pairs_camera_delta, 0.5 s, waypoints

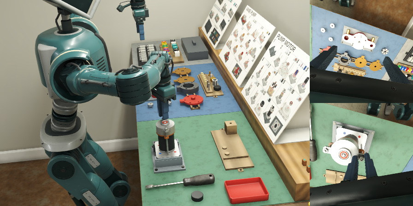R 31 41 1433, 7 89 45, -51 -35 79, 16. L -67 -324 1868, 8 89 45, -15 -43 89, 110. Base. Camera 845, -8 -89 -45

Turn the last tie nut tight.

R: position x=+0 y=+0 z=+0 rotation rx=-5.1 ry=-60.1 rz=-30.3 | L: position x=+0 y=-1 z=-1 rotation rx=+0.1 ry=+0.0 rz=+0.0 | base forward=+0 left=+0 turn_left=+0.0
